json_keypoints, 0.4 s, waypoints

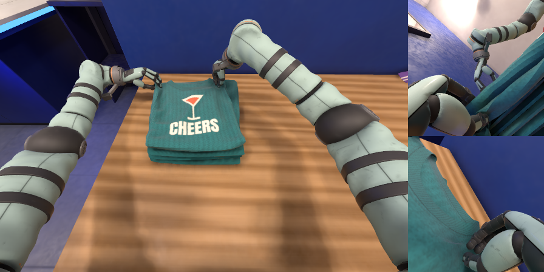R 718 -55 896, 0 0 -100, 93 38 0, 7, tips 14 33 102, 17 50 104, 3 54 104. L 701 175 896, 10 -70 -71, -10 70 -71, 2, tips 15 -35 102, 17 -50 106, 3 -49 104. Base. Head 0 36. Camera 233 1 1216, 60 0 -80, 0 -100 0
{"right": {"points": [717.9, -54.3, 1016.5, 706.0, -59.8, 896.4, 730.7, -49.7, 896.5], "thumb": [13.5, 32.7, 102.2], "index": [17.4, 49.7, 103.8], "middle": [3.2, 54.2, 104.2]}, "left": {"points": [689.7, 258.6, 981.3, 700.1, 182.1, 888.8, 702.2, 166.9, 904.1], "thumb": [14.5, -35.5, 102.3], "index": [17.2, -50.3, 105.6], "middle": [3.3, -49.3, 104.5]}, "base": [0.0, 0.0, 0.000], "head": [0.000, 0.629]}

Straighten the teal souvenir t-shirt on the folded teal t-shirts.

{"right": {"points": [718.1, -57.7, 1016.1, 703.8, -64.0, 896.1, 732.9, -52.2, 896.1], "thumb": [13.0, 27.9, 103.7], "index": [17.4, 51.3, 104.6], "middle": [3.2, 53.3, 105.3]}, "left": {"points": [689.1, 257.5, 985.4, 700.1, 180.3, 893.6, 702.2, 166.4, 907.8], "thumb": [18.5, -68.4, 81.3], "index": [16.3, -21.4, 90.3], "middle": [4.5, -36.2, 97.6]}, "base": [0.2, 0.0, 0.000], "head": [0.000, 0.630]}
